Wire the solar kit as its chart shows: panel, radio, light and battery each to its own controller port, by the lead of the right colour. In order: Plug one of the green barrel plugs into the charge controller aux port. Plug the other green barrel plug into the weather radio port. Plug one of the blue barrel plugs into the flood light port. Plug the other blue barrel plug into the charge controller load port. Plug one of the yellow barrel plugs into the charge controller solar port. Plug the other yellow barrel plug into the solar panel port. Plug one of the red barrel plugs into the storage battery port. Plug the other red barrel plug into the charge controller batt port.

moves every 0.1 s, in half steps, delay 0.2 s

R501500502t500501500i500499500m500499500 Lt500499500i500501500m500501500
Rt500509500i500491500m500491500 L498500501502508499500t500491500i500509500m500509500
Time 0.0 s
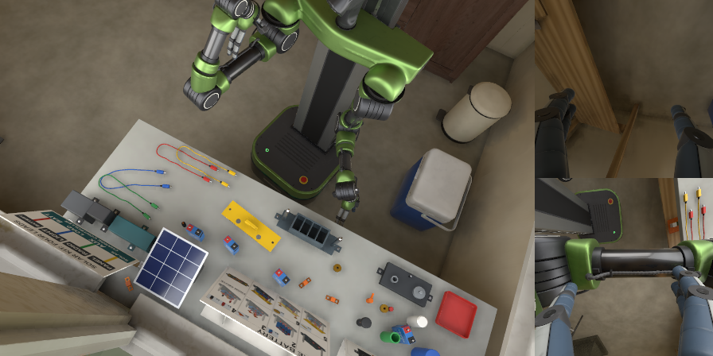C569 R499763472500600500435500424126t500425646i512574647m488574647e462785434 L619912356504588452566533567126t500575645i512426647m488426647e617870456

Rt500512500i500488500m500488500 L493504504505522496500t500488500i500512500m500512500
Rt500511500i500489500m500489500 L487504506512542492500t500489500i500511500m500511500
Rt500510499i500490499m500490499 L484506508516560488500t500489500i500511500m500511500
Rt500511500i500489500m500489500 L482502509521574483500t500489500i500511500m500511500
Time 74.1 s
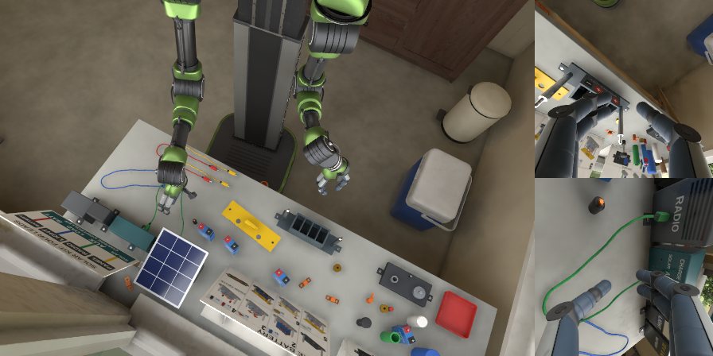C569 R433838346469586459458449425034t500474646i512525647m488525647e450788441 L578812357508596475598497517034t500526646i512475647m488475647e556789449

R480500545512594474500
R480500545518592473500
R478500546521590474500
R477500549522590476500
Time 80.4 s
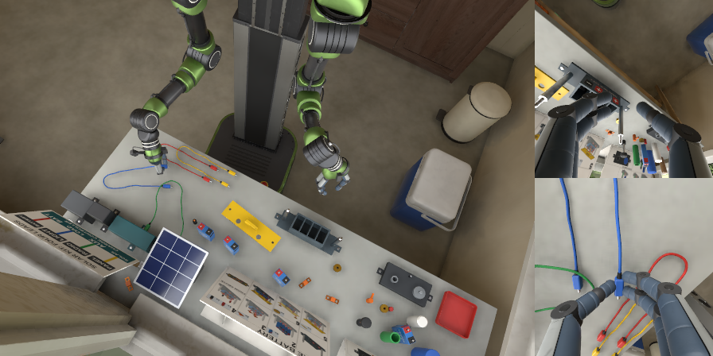C569 R423844391506600502473500596007t500481644i512506645m488504646e461790480 L578812357508596475598497517034t500526646i512475647m488475647e556789449

R570480566499402498500t500522490i500483491
R572480565499402498500
R570478566500402500500
R568474560498404501500
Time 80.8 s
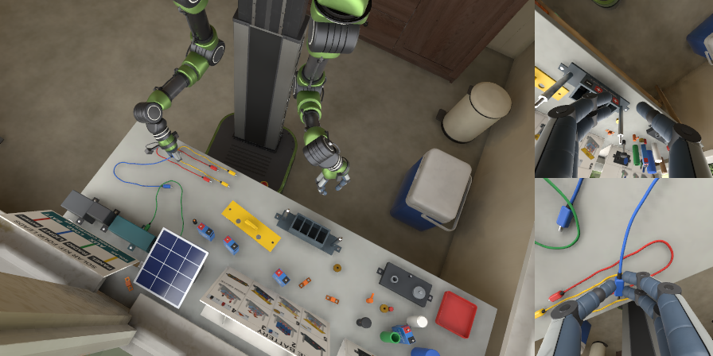C569 R435841402504600504427500568006t500481644i512506645m488504646e464789485 L578812357508596475598497517034t500526646i512475647m488475647e556789449

R556466551493406504500
R522462518478414513500
R486460485461422521500
R457466457452428530500
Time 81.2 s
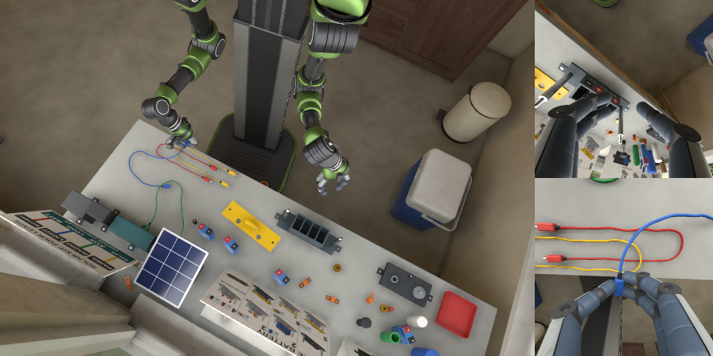C569 R443836410499600500403499522006t500481644i512506645m488504646e464787491 L578812357508596475598497517034t500526646i512475647m488475647e556789449

R443472443454430538500t500516494i500487494m500485492
R441478442459430544500t500514495i500488495m500486493
R443482443465428551500
R449484450475424553500i500488494
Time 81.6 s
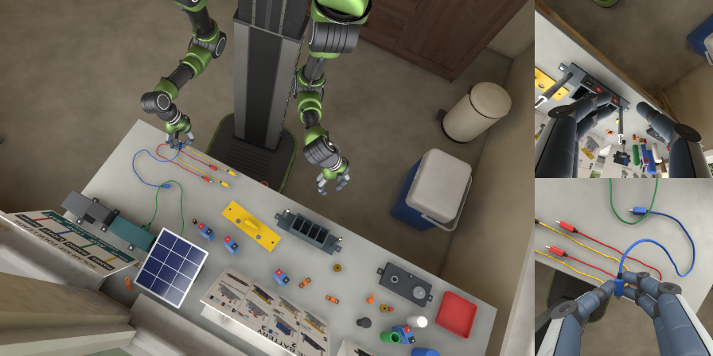C569 R437832403488596475402485489007t500481644i512506645m488504646e465787491 L578812357508596475598497517034t500526646i512475647m488475647e556789449

R452484452484422554500
R457486457492422557500
R460488459497422557500
R461488461501422557500t500517493i500486493m500484492
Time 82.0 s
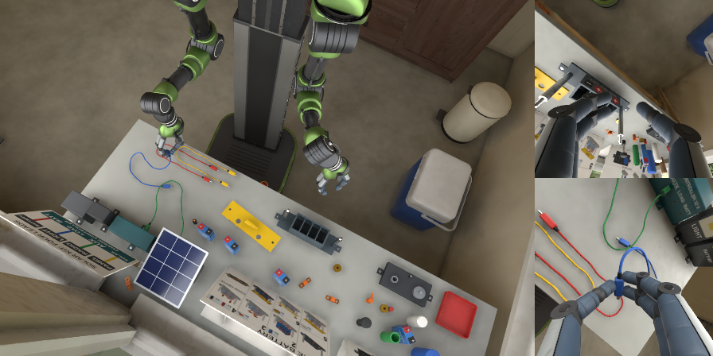C569 R427829393476584452428451451007t500481644i512506646m488504646e462788488 L578812357508596475598497517034t500526646i512475647m488475647e556789449

R462488463508422556500t500516494i500487493m500485492
R462488463514424556500t500515495i500488494m500486493
R464488462522424554500t500517493i500486493m500484492
R463488460529424550500t500519492i500485492m500482491
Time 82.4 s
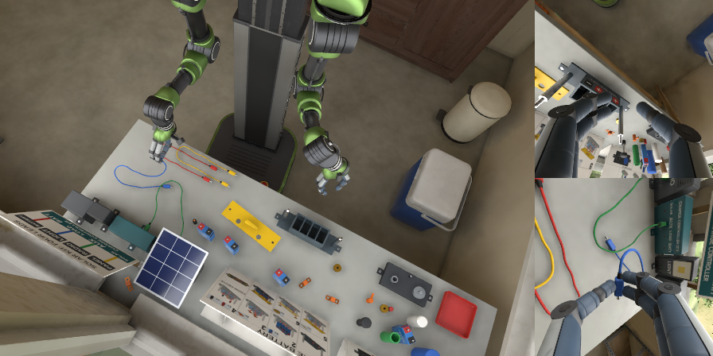C569 R420827386473577443474437427007t500481644i512506645m488504646e459789485 L578812357508596475598497517034t500526646i512475647m488475647e556789449

R460486459536424547500t500522490i500483491m500481489
R457486454543426543500
R454484451549428541500
R449482445554430534500t500521491
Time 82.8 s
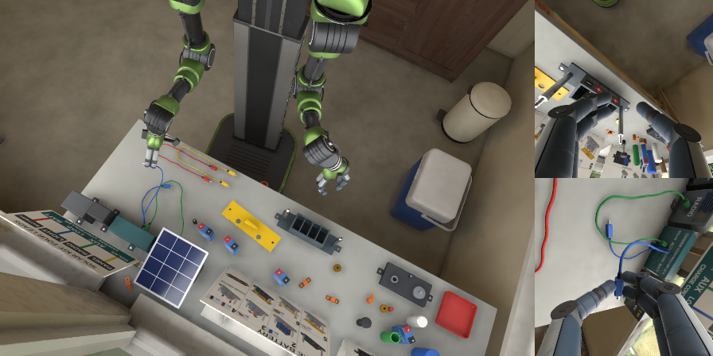C569 R414825379476581446524451416006t500481644i512506645m488503646e455791475 L578812357508596475598497517034t500526646i512475647m488475647e556789449

R444480441559430525500
R435482432564432513500
R428484426568434502500
R424496422564434491500
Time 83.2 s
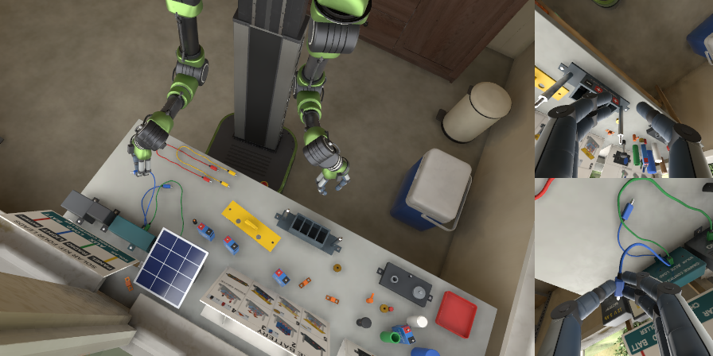C569 R406823371480590461559480422006t500481644i512506645m488503646e451791461 L578812357508596475598497517034t500526646i512475647m488475647e556789449

R424514426557434485500
R438546441539436488500
R455576462519442493500
R471598472505458497500
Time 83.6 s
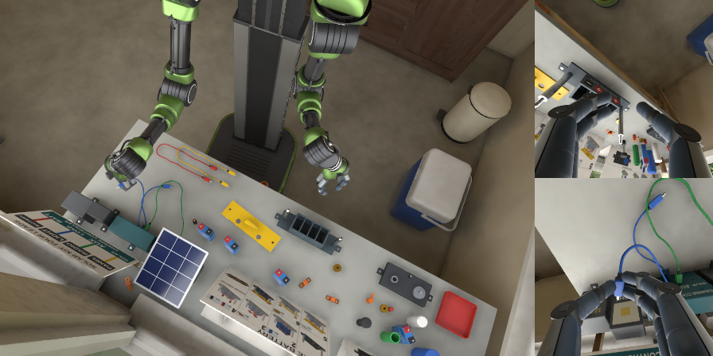C569 R393825357495600493586501449006t500481644i512506645m488503646e440785432 L578812357508597475598497517034t500526646i512475647m488475647e556789449

R477602471
R479584466
R482560464
R487532473
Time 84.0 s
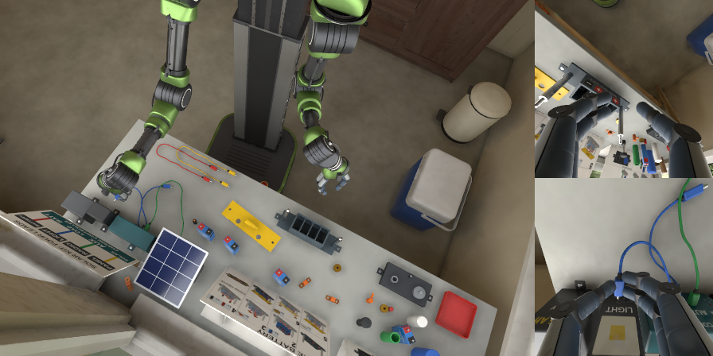C569 R388840352497600496594501466006t500481644i512506645m488503646e438783429 L578812357508596475598497517034t500526646i512475647m488475647e556789449

hold
Rt500519493i500484492m500483491
Rt500514495i500488494m500486493
hold
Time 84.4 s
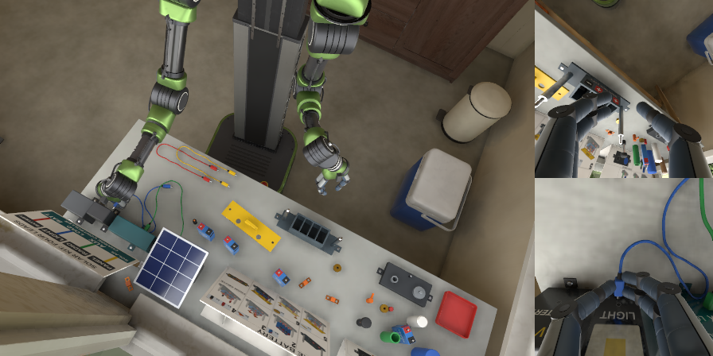C569 R386844348497600495594501466006t500481644i512506645m488503646e436781425 L578812357508597475598497517034t500526646i512475647m488475647e556789449

hold
hold
hold
R500500500500498500500
R497500495502496499500
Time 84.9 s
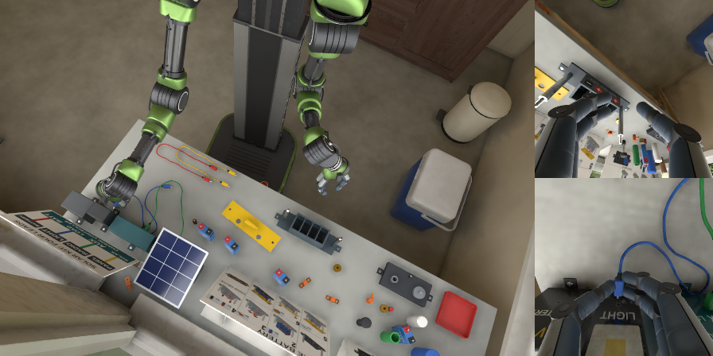C569 R386844348497600495594501466007t500481644i512506645m488503646e436781426 L578812357508596475598497517034t500526646i512475647m488475647e556789449

R496500491
R495500489502496499500
R495498489
R495498489
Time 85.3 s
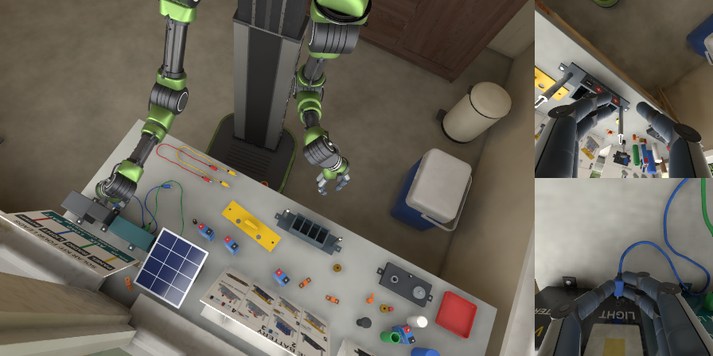C569 R386845348498600495595501468007t500481644i512506645m488503646e435780424 L578812357508596475598497517034t500526646i512475647m488475647e556789449

R495498489
R495498489
R493498490
R492498488t500515495i500487494
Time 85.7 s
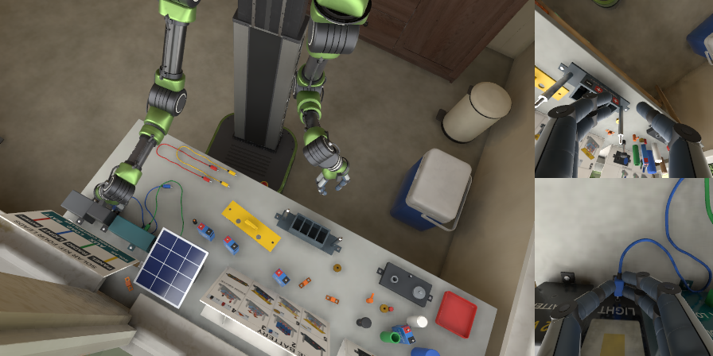C569 R385845345498600496595501468007t500481644i512506645m488503646e434779422 L578812357508596475598497517034t500526646i512475647m488475647e556789449

R493498486t500516494i500486493m500485492
R493498486t500519493i500484492m500483491
R492498484t500521491i500482490m500481489
R489498481
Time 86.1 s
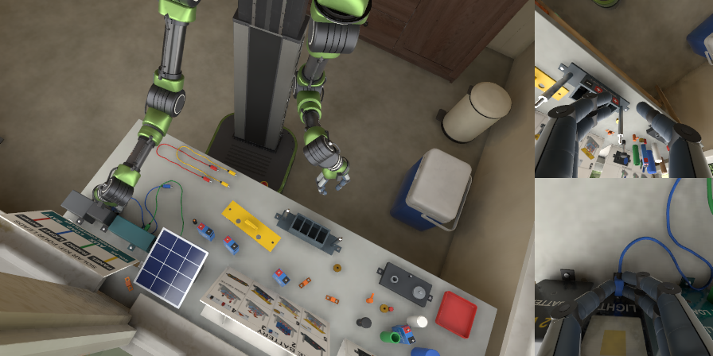C569 R384845344498600496595501468007t500481644i512506645m488504646e434778420 L578812357508596475598497517034t500526646i512475647m488475647e556789449

Rt500521491
hold
R495496489
hold
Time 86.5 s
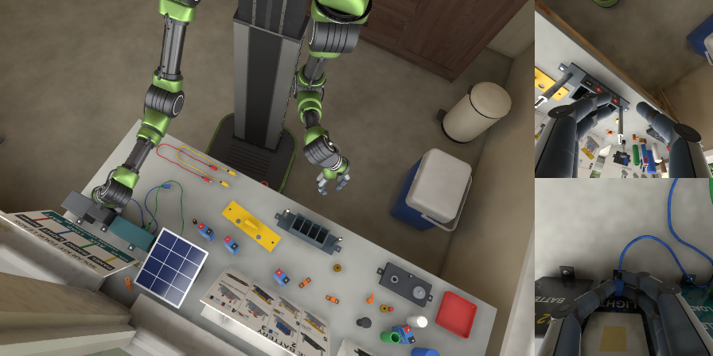C569 R383845343498600497595501468007t500481644i512506645m488503646e433776418 L578812357508596475598497517034t500526646i512475647m488475647e556789449

hold
R497496495
R500496500
R502496504
R503496505
R503496505
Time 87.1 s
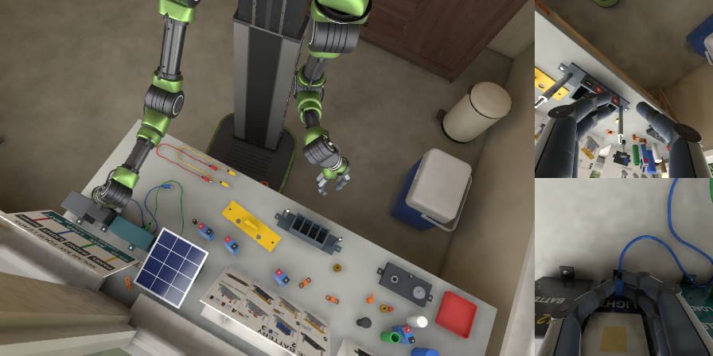C569 R383845343498600496595501468007t500481644i512506645m488503646e433777419 L578812357508596475598497517034t500526646i512475647m488475647e556789449

hold
Rt500516494i500486493m500485492
Rt500515495m500485493
Rt500518493i500485492m500484491
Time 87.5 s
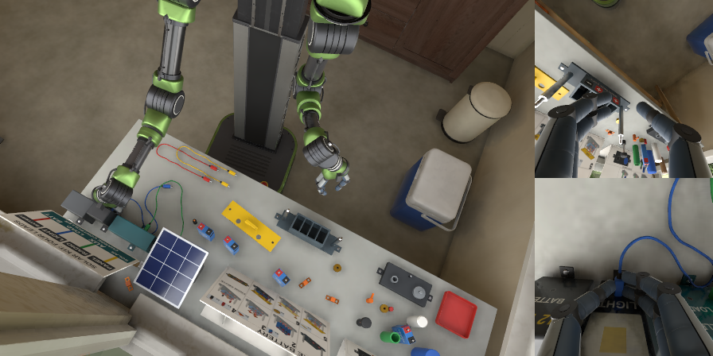C569 R384845343498600496595501469007t500481644i512506645m488503646e434778420 L578812357508597475598497517034t500526646i512475647m488475647e556789449

Rt500520492i500483491m500482490
Ri500484492
Rt500509497i500493497m500492496
R501498502t500499500i500501500m500501500
Rt500498500i500502500m500502500
Rt500497500i500503500m500503500
R500498500t500497500i500503500m500503500
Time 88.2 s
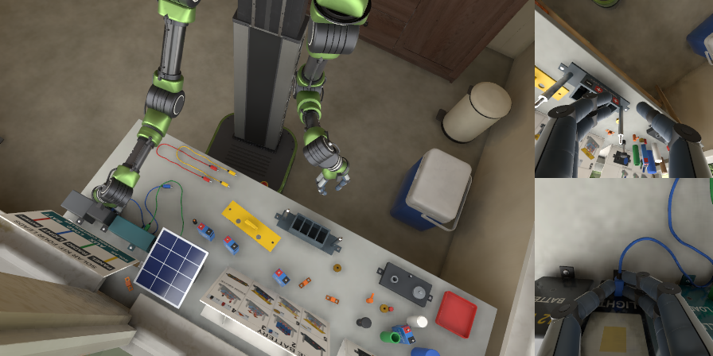C569 R384845343498600496595501469009t500479645i512507646m488505647e434778420 L578812357508596475598497517034t500526646i512475647m488475647e556789449

R500498500
Ri500507500m500507500
Rt500501501i500508501m500511500
R503492505t500503501
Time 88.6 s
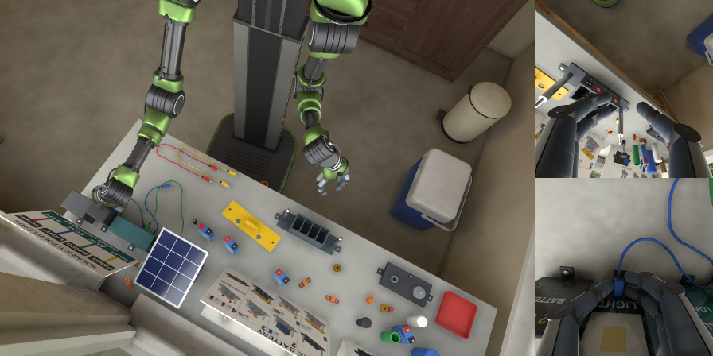C569 R384845343498600496595501468016t500476645i512510646m488508647e434777420 L578812357508596475598497517034t500526646i512475647m488475647e556789449

R507472514t500504501
R519456531500502500500i500502500
R542452559502510499500t500502500
R568462580502518499500
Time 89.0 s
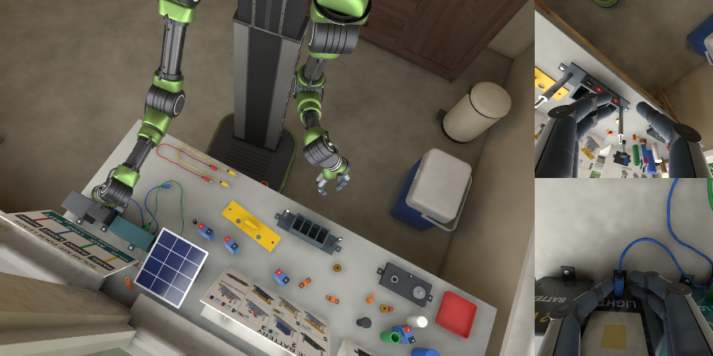C569 R384842344498600496595501468021t500479646i512517647m488518647e435779422 L578812357508597475598497517034t500526646i512475647m488475647e556789449

R595480585504524498500t500501500
R609498576504526498500
R603514561504524498500
R586526547503520496500
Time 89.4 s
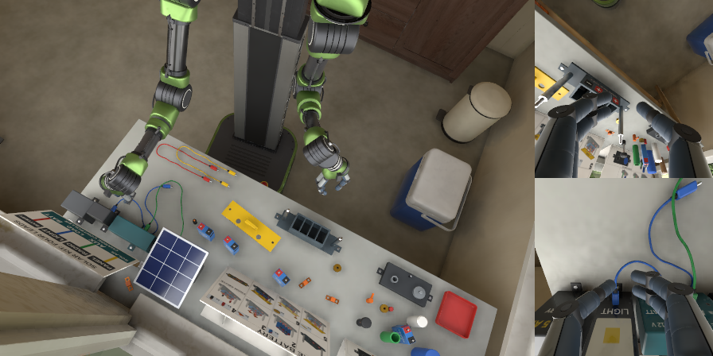C569 R395837356498600496591501460021t500480646i512518646m488518647e442785434 L578812357508596475598497517034t500526646i512475647m488475647e556789449

R558534532503514496500
R534534519
R515524508
hold
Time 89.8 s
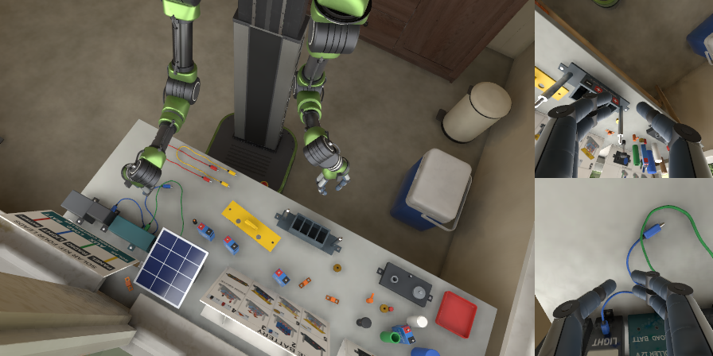C569 R408841363498600498587500450020t500481646i512518646m488518647e446787439 L578812357508597475598497517034t500526646i512475647m488475647e556789449

hold
hold
R501500502
hold
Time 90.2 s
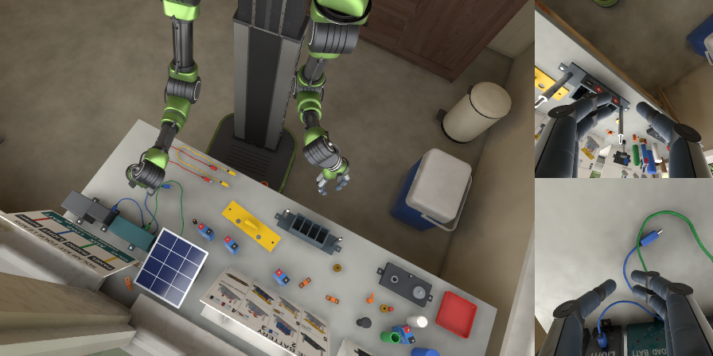C569 R409843364499600498586500449020t500481646i512518646m488518647e446788440 L578812357508596475598497517034t500526646i512475647m488475647e556789449

hold
R499514503
R496530502
R496542502
R496544502
R499540503
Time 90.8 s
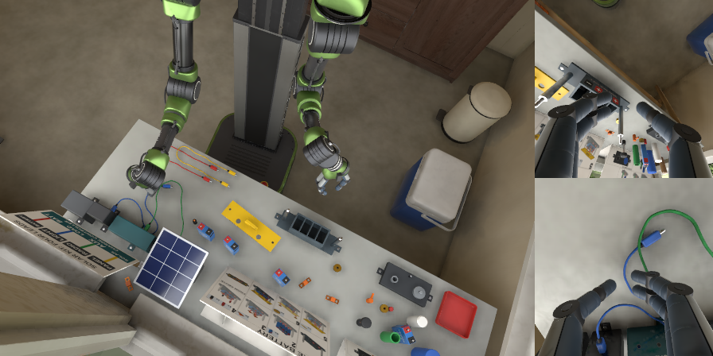C569 R409847364499600499586500449020t500481646i512518646m488518647e446787439 L578812357508596475598497517034t500526646i512475647m488475647e556789449

R499532503
hold
R501508502
hold
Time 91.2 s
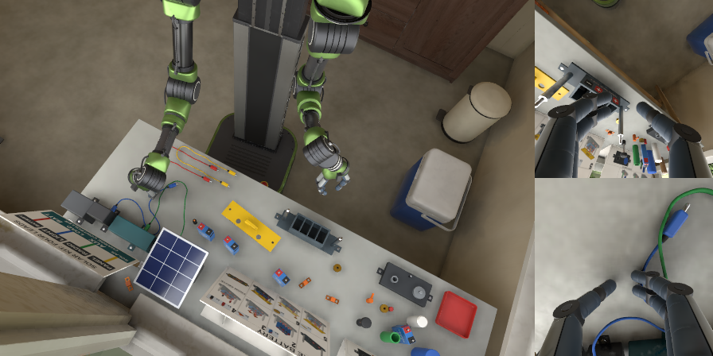C569 R409853364499600499586500449020t500481646i512518646m488518647e445787439 L578812357508596475598497517034t500526646i512475647m488475647e556789449

Rt500504500i500496500m500496500
Rt500505500m500495500
Ri500496500m500495500
Rt500506500i500496500m500495500
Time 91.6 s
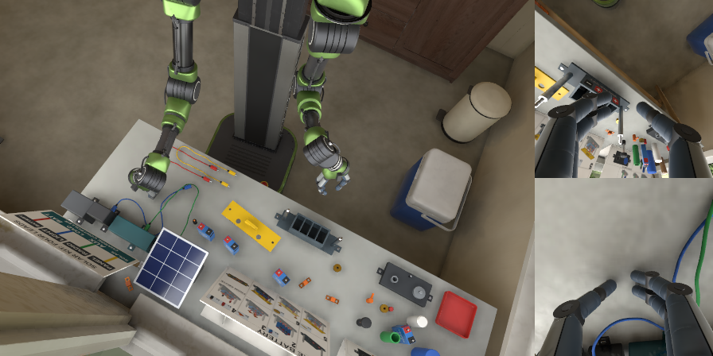C569 R409853364499600499586501449016t500483646i512516646m488516647e445787439 L578812357508596475598497517034t500526646i512475647m488475647e556789449

Rt500505500i500496500m500495500
Rt500506500i500496500m500495500
Rt500506500i500495500m500495500
Rt500506500i500495500m500495500
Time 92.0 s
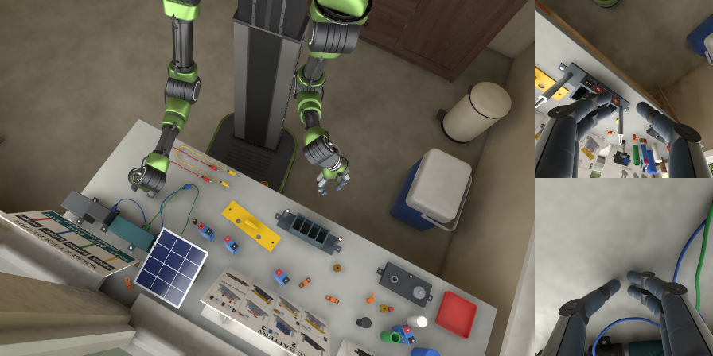C569 R409853364498600499586501449006t500488646i512511646m488510647e445787439 L578812357508596475598497517034t500526646i512475647m488475647e556789449

Rt500506500i500495500m500495500
Ri500495500
Rt500504498i500498499m500497498
Rt500506497i500496498m500495498
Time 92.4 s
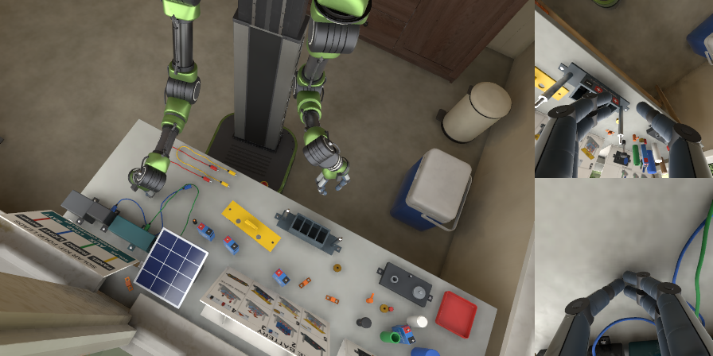C569 R409853364499600499586501449000t500494646i512506647m488505647e445787439 L578812357508596475598497517034t500526646i512475647m488475647e556789449

Rt500506497m500495498
Rt500506497i500496498m500495498
Rt500506498i500496499
R503494501500502500500t500504498i500497499m500497498
R508484498500506500500t500498500i500503500m500503500
R519478493500510500500t500490501i500509501m500509501
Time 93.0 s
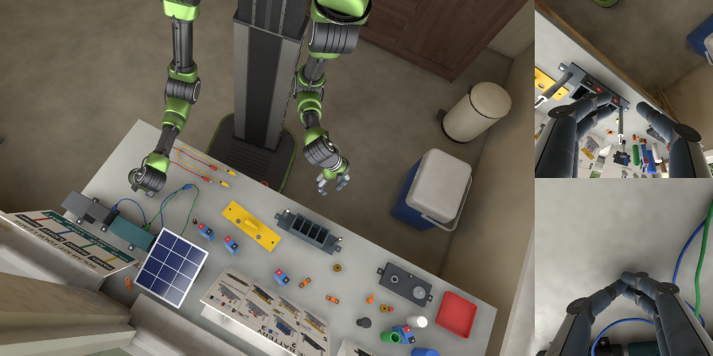C569 R409853364499600498586500449000t500496644i512504646m488504646e445787439 L578812357508596475598497517034t500526646i512475647m488475647e556789449

R532478489500514500500t500489501i500510501m500511501
R542486486500514500500t500491501
R550492484500516500500
R553498485500514500500t500498500
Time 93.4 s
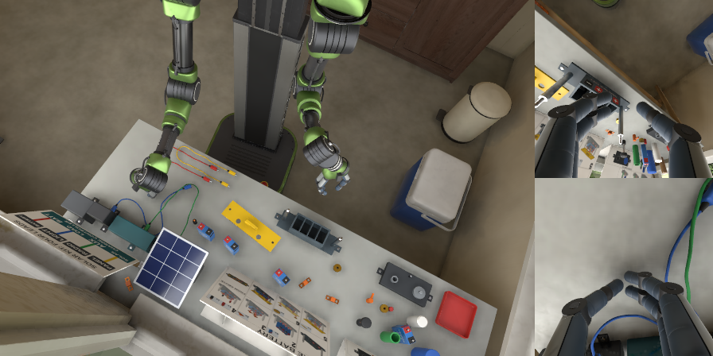C569 R412850362499600499583500445008t500487645i512512647m488512647e446787437 L578812357508596475598497517034t500526646i512475647m488475647e556789449

R553500485
R547506486
R538512486
R527516487
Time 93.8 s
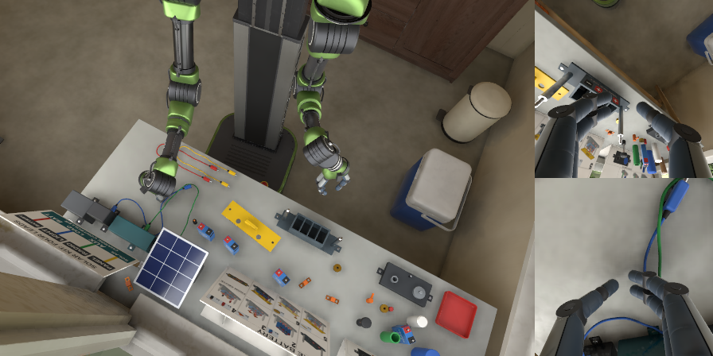C569 R421850360498600499579501439014t500484645i512515647m488515647e448786435 L578812357508596475598497517034t500526646i512475647m488475647e556789449

R520518490
R513512494
hold
hold
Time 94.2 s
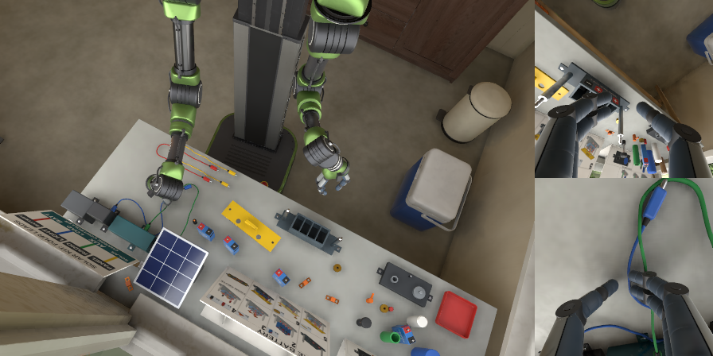C569 R425853358498600499579501439014t500484645i512515647m488515647e449785432 L578812357508597475598497517034t500526646i512475647m488475647e556789449

hold
Rt500504500i500497500m500495500
Rt500505500i500496500
Rt500505500i500495500m500494500
